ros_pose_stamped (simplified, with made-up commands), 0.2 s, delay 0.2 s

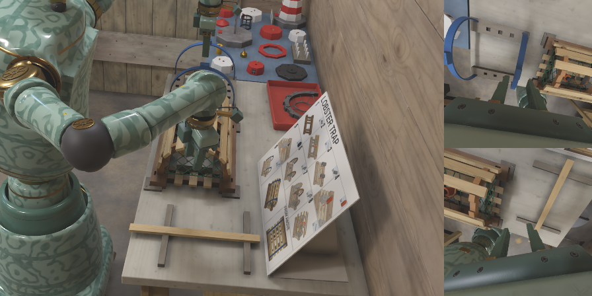R 479 -240 184, -7 12 -99, 49 -86 -14, 36. L 478 271 216, 0 0 -100, 0 -100 0, 36. Base. Camera 506 -1212 956, 3 80 -60, 100 3 9
right_pose: {position: {x: 0.4794, y: -0.2396, z: 0.1844}, orientation: {x: -0.964, y: -0.257, z: 0.017, w: 0.069}}
right_gripper: {position: 0.0360}
left_pose: {position: {x: 0.4779, y: 0.2710, z: 0.2161}, orientation: {x: 1.000, y: 0.000, z: -0.001, w: 0.000}}
left_gripper: {position: 0.0361}
base: {forward: 0.0000, left: 0.0000, turn_left: 0.000}

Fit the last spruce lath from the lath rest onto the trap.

right_pose: {position: {x: 0.4652, y: -0.2902, z: 0.1588}, orientation: {x: -0.993, y: -0.116, z: 0.004, w: 0.033}}
left_pose: {position: {x: 0.4780, y: 0.2712, z: 0.2160}, orientation: {x: 1.000, y: 0.000, z: -0.001, w: 0.000}}
